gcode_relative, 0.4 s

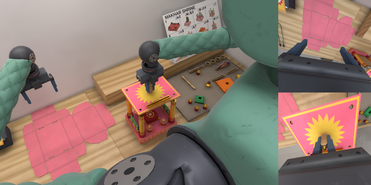R 583 -119 288, 0 0 -100, -10 -100 0, 15. L 809 303 318, 0 0 -100, 0 -100 0, 110. Base. Camera 7 294 1043, 57 -35 -74, -56 -83 -4

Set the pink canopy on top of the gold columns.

T1 G91 G1 X-0.9 Y-1.8 Z-0.6 A0.0 B-0.5 C-0.5 S0.1
T2 G91 G1 X-0.1 Y-0.4 Z0.2
